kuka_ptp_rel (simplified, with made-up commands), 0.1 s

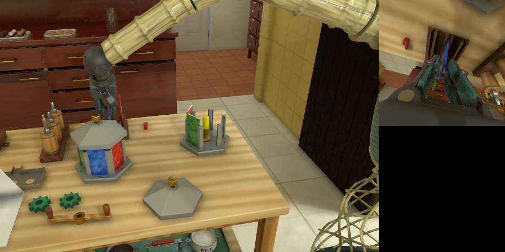R joints 112 4 14 55 -46 -61 102, 1011 -270 122, 10 -41 -90, 97 25 -1, 24. Torso joints 607. Camera 682 757 641, 3 -87 -50, -100 -3 0

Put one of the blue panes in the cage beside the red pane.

PTP_REL {A1 0.04, A2 0.01, A3 -0.01, A4 0.06, A5 -0.01, A6 0.03, A7 0.02}
GRIP(0.0)
